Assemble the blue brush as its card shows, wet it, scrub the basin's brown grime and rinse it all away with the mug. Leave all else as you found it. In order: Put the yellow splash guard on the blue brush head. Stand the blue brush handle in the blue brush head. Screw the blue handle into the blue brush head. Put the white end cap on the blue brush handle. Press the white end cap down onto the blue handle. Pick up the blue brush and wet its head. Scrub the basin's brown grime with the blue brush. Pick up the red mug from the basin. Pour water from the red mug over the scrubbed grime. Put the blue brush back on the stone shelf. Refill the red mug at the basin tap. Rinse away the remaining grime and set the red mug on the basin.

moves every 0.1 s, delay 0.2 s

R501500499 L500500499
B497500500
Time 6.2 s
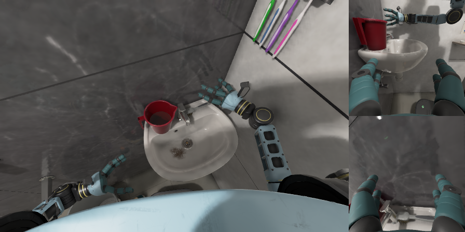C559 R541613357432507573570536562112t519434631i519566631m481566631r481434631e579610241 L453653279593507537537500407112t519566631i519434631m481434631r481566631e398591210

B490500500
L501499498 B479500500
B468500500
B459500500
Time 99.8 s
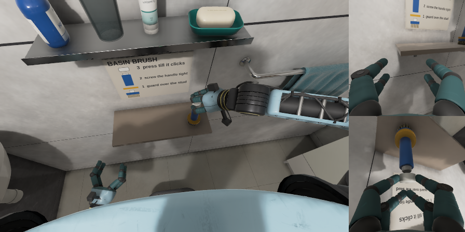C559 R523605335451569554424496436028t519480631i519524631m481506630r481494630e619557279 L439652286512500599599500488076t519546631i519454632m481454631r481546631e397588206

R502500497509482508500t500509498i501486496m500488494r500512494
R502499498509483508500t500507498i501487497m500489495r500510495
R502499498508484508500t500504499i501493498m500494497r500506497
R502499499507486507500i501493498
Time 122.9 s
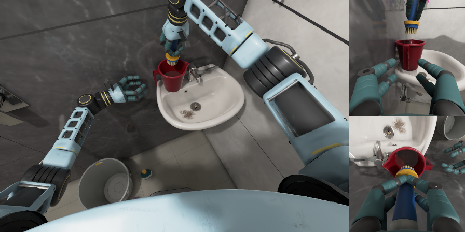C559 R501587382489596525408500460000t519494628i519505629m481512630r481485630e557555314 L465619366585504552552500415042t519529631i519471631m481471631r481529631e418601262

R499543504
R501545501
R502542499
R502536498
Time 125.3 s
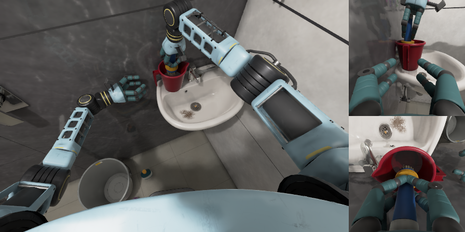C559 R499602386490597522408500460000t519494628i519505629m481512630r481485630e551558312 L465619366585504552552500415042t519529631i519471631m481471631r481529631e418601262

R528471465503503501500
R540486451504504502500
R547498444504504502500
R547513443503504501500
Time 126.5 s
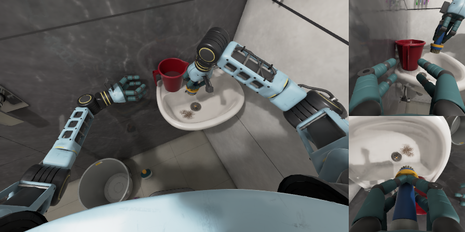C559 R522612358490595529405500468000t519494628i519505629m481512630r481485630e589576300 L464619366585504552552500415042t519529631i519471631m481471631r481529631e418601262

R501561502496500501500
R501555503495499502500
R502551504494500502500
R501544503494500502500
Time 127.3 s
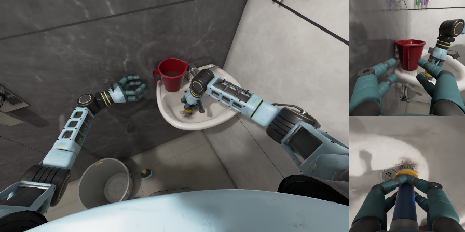C559 R522652361488598518405494469000t519494628i519505629m481512630r481485630e581587296 L465619366585504552552500415042t519529631i519471631m481471631r481529631e418601262

hold
hold
hold
hold
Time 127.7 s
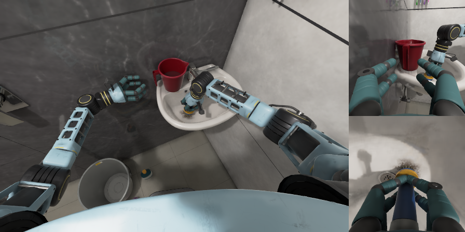C559 R523655361488598517405494469000t519494628i519505629m481512630r481485630e580587296 L464619366585504552552500415042t519529631i519471631m481471631r481529631e418601262

hold
R499499500
hold
hold
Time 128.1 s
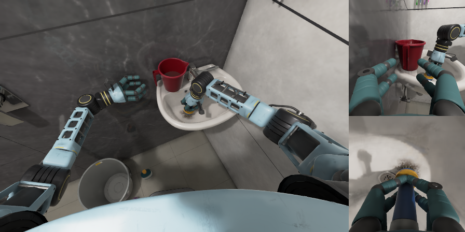C559 R523655361488598517405494469000t519494628i519505629m481512630r481485630e580587296 L464619366585504552552500415042t519529631i519471631m481471631r481529631e418601262

hold
hold
R499499498
R498500498
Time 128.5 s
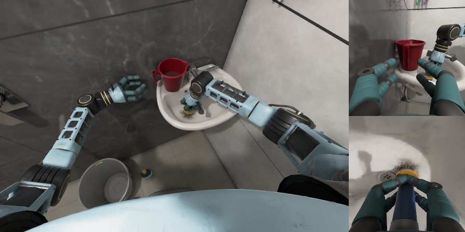C559 R522655361488598517405494469000t519494628i519505629m481512630r481485630e580587296 L465619366585504552552500415042t519529631i519471631m481471631r481529631e418601262

R497501497
R497501495
R498500493
R501500492
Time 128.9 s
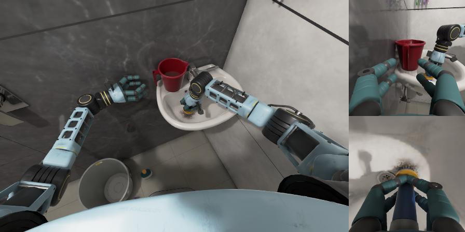C559 R522655361488598517405494469000t519494628i519505629m481512630r481485630e579587296 L464619366585504552552500415042t519529631i519471631m481471631r481529631e418601262

R505500493
R508501494
R511502498
R512502502
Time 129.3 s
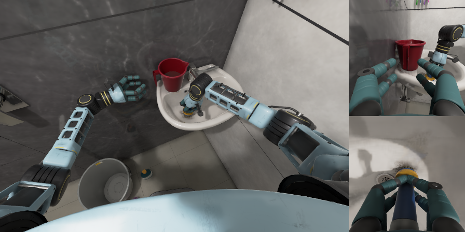C559 R522656359488598517405494469000t519494628i519505629m481512630r481485630e581588295 L465619366585504552552500415042t519529631i519471631m481471631r481529631e418601262

R509501508
R505501512
R499501514
R493501514
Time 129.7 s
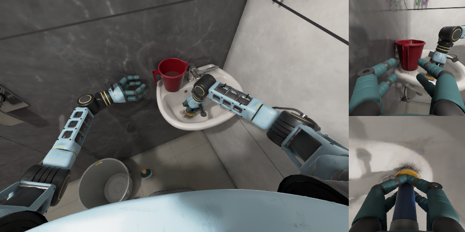C559 R525657360488598517405494469000t519494628i519505629m481512630r481485630e582588294 L464619366585504552552500415042t519529631i519471631m481471631r481529631e418601262

R487500510500500500500
R481499505
R479499496
R481499487
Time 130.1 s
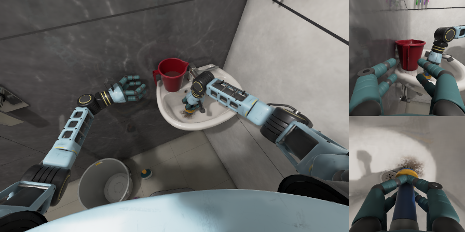C559 R524657365488598516405493469000t519494628i519505629m481512630r481485630e577587297 L465619366585504552552500415042t519529631i519471631m481471631r481529631e418601262

R487499480
R496500475
R506501475
R516502478
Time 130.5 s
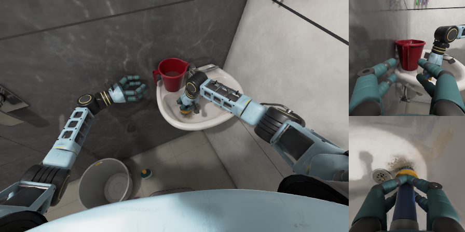C559 R517657362488598517405494469000t519494628i519505629m481512629r481485630e575588297 L465619366585504552552500415042t519529631i519471631m481471631r481529631e418601262

R524503486
R528504495
R527504506
R522505516
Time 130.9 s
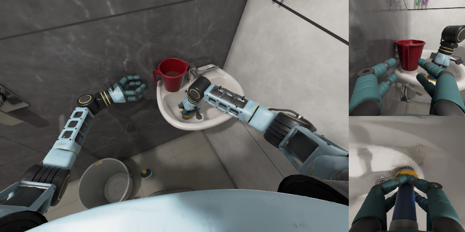C559 R521656356487598517405493469000t519494628i519505629m481512629r481485630e582589294 L465619366585504552552500415042t519529631i519471631m481471631r481529631e419601262

R513504523
R502504526
R491502523
R482501517
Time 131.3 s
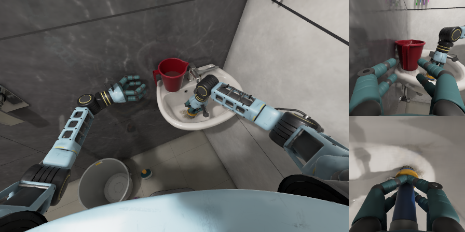C559 R528657360487598516405493469000t519495628i519505629m481512629r481485630e583588294 L464619367585504552552500415042t519529631i519471631m481471631r481529631e418601263

R476499507
R474499497
R477499487
R483499479
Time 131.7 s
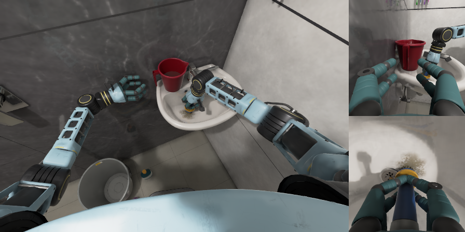C559 R523657366488598516405493469000t519494628i519505629m481512629r481485630e575587298 L465619366585504552552500415042t519529631i519471631m481471631r481529631e418601262

R492500474
R503500472
R514502475
R522503481
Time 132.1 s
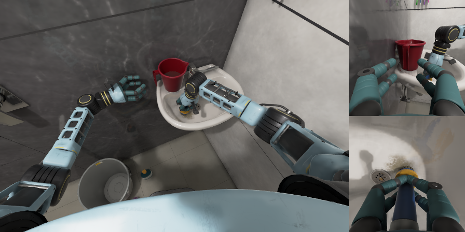C559 R516656362488598517405494469000t519494628i519505629m481512629r481485630e575588297 L465619366585504552552500415042t519529631i519471631m481471631r481529631e418601262

R526503491
R527504502
R524505513
R517505521
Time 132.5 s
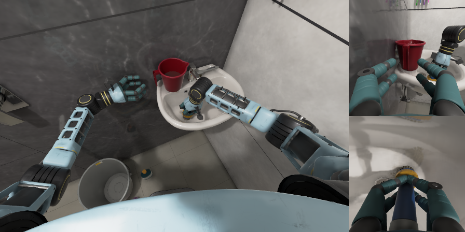C559 R522656356487598517405493469000t519495628i519505629m481512629r481485630e583589293 L465619366585504552552500415042t519529631i519471631m481471631r481529631e419601263

R507504525
R496503525
R486501520
R478500511
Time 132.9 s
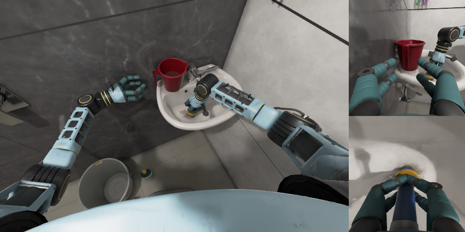C559 R528657362487598516405493469000t519495627i519505629m481512629r481485630e582588295 L464619367585504552552500415042t519529631i519471631m481471631r481529631e418601263

R475499501
R475499491
R481499487
R488500489
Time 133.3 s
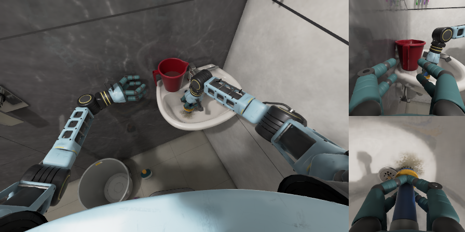C559 R521657366488598516405494469000t519494628i519505629m481512629r481485630e574587298 L465619366585504552552500415042t519529631i519471631m481471631r481529631e418601262

hold
hold
hold
hold
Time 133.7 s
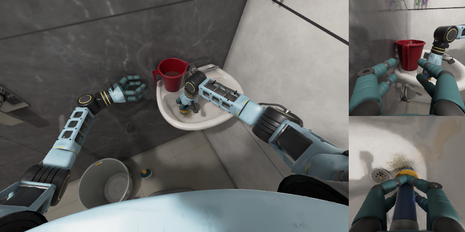C559 R517657364488598517405494469000t519494628i519505629m481512629r481485630e573588298 L464619366585504552552500415042t519529631i519471631m481471631r481529631e418601262

R500493494502499499500 L503500501t500496499i500504499m500504499r500495499
R501483490504498499500 L506500503t500489497i500515496m500515496r500484496
R504469488506497498500 L509500505t500495499i500506499m500506499r500493499
R508460487506498498500 L511499505t500502501i500498501m500498501r500502501
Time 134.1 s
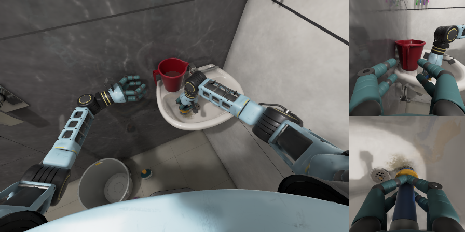C559 R516656363488598517405494468000t519495628i519505629m481512629r481485630e573588297 L465619366585504552552500415040t519528631i519472631m481472631r481528631e418601262

R514453489505500498500 L511499506i500494502m500494502
R519448491504502499500 L511499506
R524445493503503500500 L511500507500500500500
R527445493503504501500 L511500507
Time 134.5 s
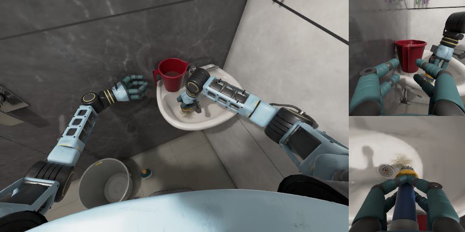C559 R518644359490597524406499466000t519495628i519505629m481512629r481485630e582586296 L468620369585504552552500415033t519525631i519476630m481476630r481523631e421600265

R532447493503502501500 L511500506r500501500
R537450493 L510500506
R542455492502498501500 L511499506
R547460491502496501500 L511500506
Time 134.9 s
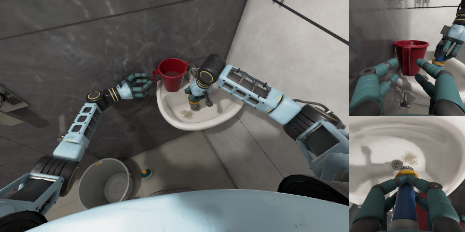C559 R527626357490595529405500469000t519495628i519505629m481512629r481485630e593581294 L472620371585504552552500414036t519526631i519474631m481474631r481525631e424599268

R549464491502494501500 L511500506
R548467491501494500500 L510500506
R541473492501495500500 L509500506
R531479493501496500500 L508499505500500499500
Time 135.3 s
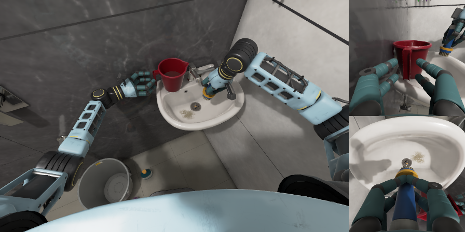C559 R543611355488594531406499466000t519495628i519505629m481512629r481485630e606573288 L476620374585504552552500414036t519526631i519474631m481474631r481526631e426598271

R518487496 L505499503
hold
hold
R500499499 L499499499
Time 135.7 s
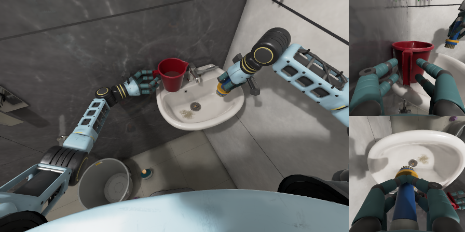C559 R554604353486594531408499461000t519495628i519505629m481512629r481485630e614566281 L479620376586503552552500414036t519526631i519474631m481474631r481526631e429597274

hold
Lt500495500i500505500m500505500r500495500
hold
Lt500494500r500495500
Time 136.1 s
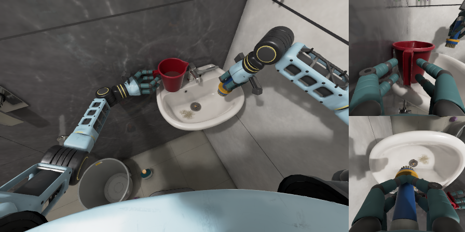C559 R555603353486594531408499461000t519495628i519505629m481512629r481485630e615566281 L479620377586503552552499414036t519526631i519474631m481474631r481526631e429597274

Lt500496500i500505500m500504500r500495500
Lt500496499i500506499m500505499r500494499
Lt500488495i500518493m500518493r500481493
L500499498t500496499i500505499m500505499r500494499
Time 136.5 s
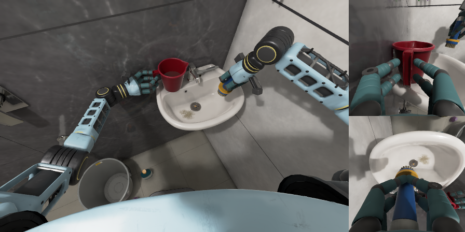C559 R555603353486594531408499461000t519495628i519505629m481512629r481485630e615566281 L479620377585503552552500414024t519520631i519479631m481479631r481520631e429597274

L500499496t500502501i500497501m500498501r500503501
L501499494t500503502i500496502m500497502r500504501
L502499492500500501500t500503501m500497502
L502499491t500501501m500499501
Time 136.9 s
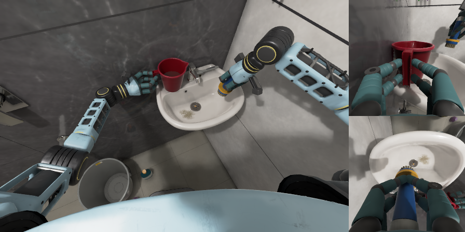C559 R555603353486594531408499461000t519495628i519505629m481512629r481485630e615566281 L479620376586503552552500414016t519516630i519484630m481483630r481516631e429597274

L502499491t500500499i500501500
L502499492t500499500i500501500r500500501
L503499492501500500500r500499501
L503499492r500499500
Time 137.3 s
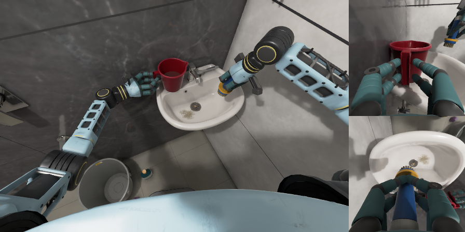C559 R555603353486594531408499461000t519495628i519505629m481512629r481485630e615566281 L480620374585504552552500415021t519518631i519481631m481481632r481519631e428599271

hold
hold
hold
hold
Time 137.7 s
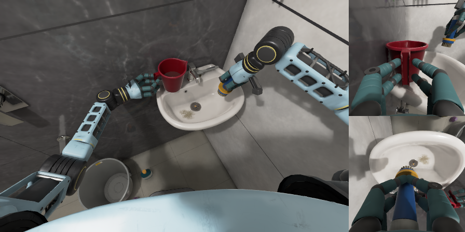C559 R555603353486594531408499461000t519495628i519505629m481512629r481485630e615566281 L481620372585504552552501415020t519518631i519481631m481481632r481518631e428601268

hold
hold
L498499498
L497499498
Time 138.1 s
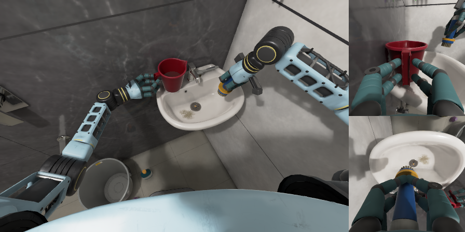C559 R555603353486594531408499461000t519495628i519505629m481512629r481485630e615566281 L481620372585504552552501415020t519518631i519482631m481481632r481518631e427601268

hold
hold
hold
L501499500
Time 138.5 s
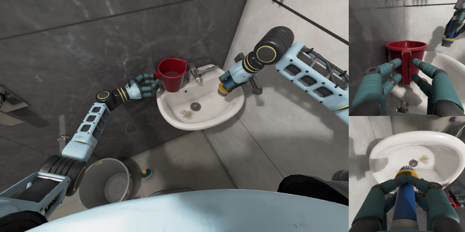C559 R555603353486594531408499461000t519495628i519505629m481512629r481485630e615566281 L480620372585504552552501415020t519518631i519482631m481481632r481518631e427601268

L501499501
hold
hold
hold
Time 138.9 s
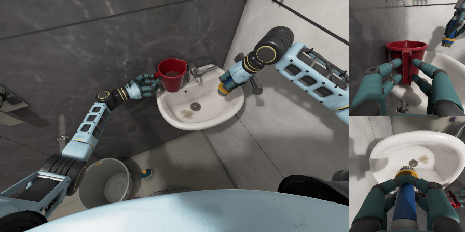C559 R555603353486594531408499461000t519495628i519505629m481512629r481485630e615566281 L480620372585504552552501415020t519518631i519482631m481481632r481518631e428600269

Lt500494500i500506500m500506500r500495500
hold
Lt500494500i500506500m500506500r500495500
L500499499t500494497i500509496m500509496r500492497
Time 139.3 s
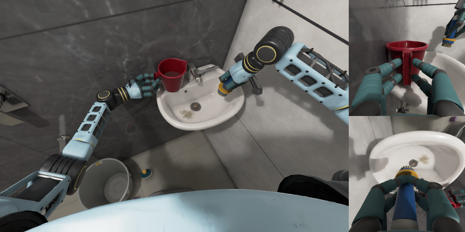C559 R555603353486594531408499461000t519495628i519505629m481512629r481485630e615566281 L481620372585504552552501415017t519517632i519483631m481482632r481517631e428600269

Lt500483492i500526487m500525487r500476488
Lt500474485i500538475m500538475r500464476
Lt500472483i500541471m500540472r500461472
hold
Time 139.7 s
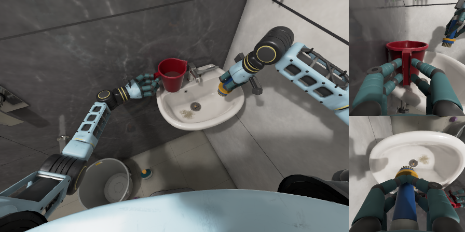C559 R555603353486594531408500461000t519495628i519505629m481512629r481485630e615566281 L481620372585504552552501415012t519514631i519485631m481486631r481514631e428600269

Lm500540471r500462473
hold
hold
R491500492501497500500 L500494498
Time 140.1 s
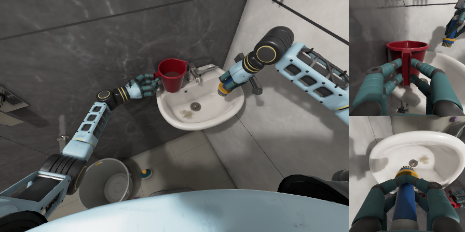C559 R555603353486594531408499461000t519495628i519505629m481512629r481485630e615566281 L481620372585504552552501415011t519512630i519486631m481486631r481513630e428600269

R482500485501495500500 L500489497
R472501478502492500500 L499485494
R466501473503490500500 L497484490500500500500
R463502470503489500500 L495486484499500500500
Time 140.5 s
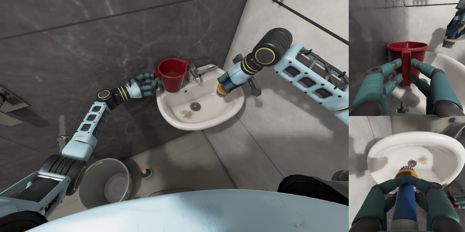C559 R553604351485594531409500458000t519495628i519505629m481512629r481485630e615566281 L481619372585505552552501415011t519512630i519486631m481486631r481513630e427600268

R462502469503489500500 L492488479499500501500e481504483
R462502470503489501500 L491491476499500501500e479504480
R461502470503489501500 L490493474499500501500
R461503471503490500500 L490495473499500501500
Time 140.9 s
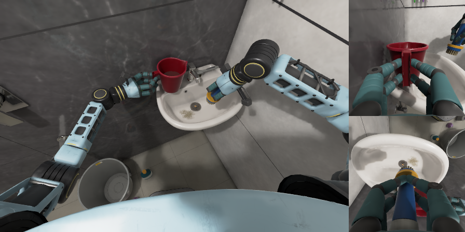C559 R541605342482593533415502447000t519495628i519505629m481512629r481485630e613569282 L479615368585507552552500415011t519512630i519486631m481486631r481513630e422602263

R461504473503491500500 L490495472500501502500
R463505477503492500500 L490495472500501502500
R465506480502494501500 L490495472499501502500
R468506484501495501500 L490494472499500501500
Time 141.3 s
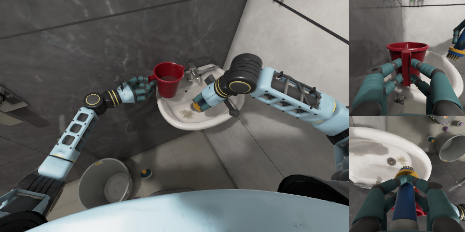C559 R527606332478591534422504438000t519495628i519505629m481512629r481485630e608574285 L476613359584511552553500415011t519512630i519486631m481486631r481513630e414602255

R470506487 L490494473499500501500t500474485i500541470
R471507489500498500500 L491495473499500502500
R471508491 L491495473
R471509492 L491495473499501502500
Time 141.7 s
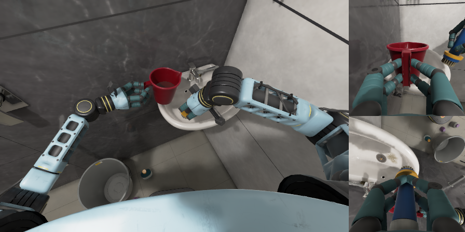C559 R515608327475591534426505433000t519495628i519505629m481512629r481485630e600579289 L472611350584515552553501415011t519512630i519486631m481486631r481513630e407601246

R471509493 L491495474
R472508493 L492495477500500501500
R475507493 L494496481500500501500
R484504495 L496497488
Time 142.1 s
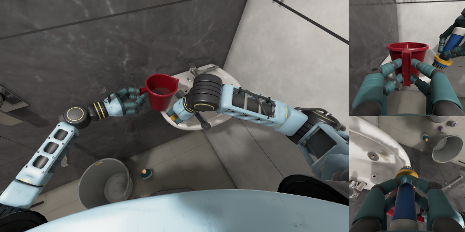C559 R505611324475591533427505432000t519495628i519505629m481512629r481485630e591583293 L469610341583519552553501415011t518512630i519486631m481486631r481513630e401598239

L499498494
hold
hold
hold
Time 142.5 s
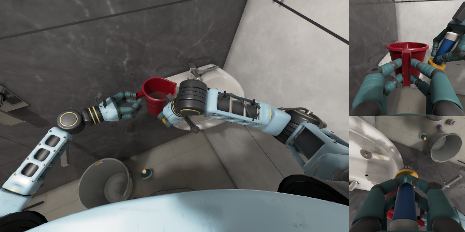C559 R498613323475591533427505432000t519495628i519505629m481512629r481485630e585586295 L467610336583520552553501415011t518512630i519486631m481486631r481513630e399596235

hold
hold
R501500498 L501498498
L502498498501500498500
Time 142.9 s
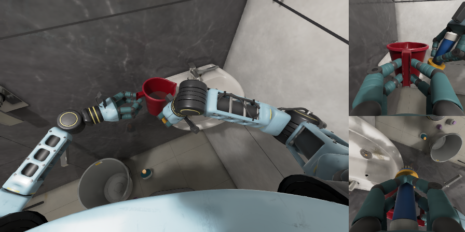C559 R498613323475591533427504432000t519495628i519505629m481512629r481485630e585586295 L467610336583520552553501415011t518512630i519486631m481486631r481513630e399596234

hold
hold
hold
R499499502501500500500 L501497499500500501500
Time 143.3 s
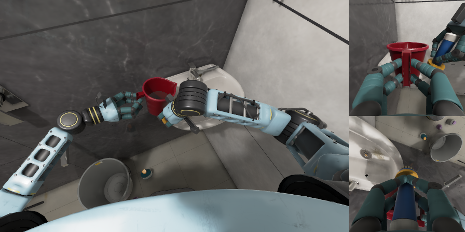C559 R498614323475591533427504432000t519495628i519505629m481512629r481485630e585586295 L468610336583520552553501415011t518512630i519486631m481486631r481513630e399597234

R497498505 L501496499499500502500
R495499507 L501495499499500504500
R494499508 L500495499498500504500e489489507
R494499508 L500495499498500504500e489489508
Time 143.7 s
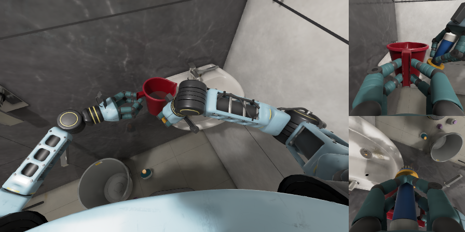C559 R498614324475591534427505432000t519495628i519505629m481512629r481485630e584586295 L468609336583521552553501415011t518512630i519486631m481486631r481513630e398596235

R494499507 L500495499498500504500e491490507
R495499505 L501495499499500503500e494493506
R496499503 L501495499498500504500e495493506
R497500502 L501495498498500504500
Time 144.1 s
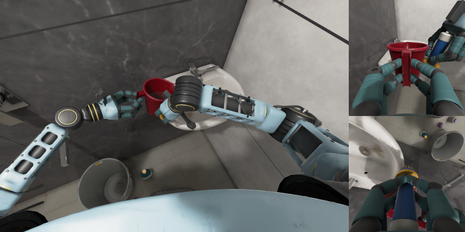C559 R496614327475591534427505432000t519495628i519505629m481512629r481485630e582585297 L468608336582528551553502415011t518512630i519486631m481486631r481513630e394592237

R497500501 L501495498498501504500
L502496498499501502500i500541469r500463474
hold
hold
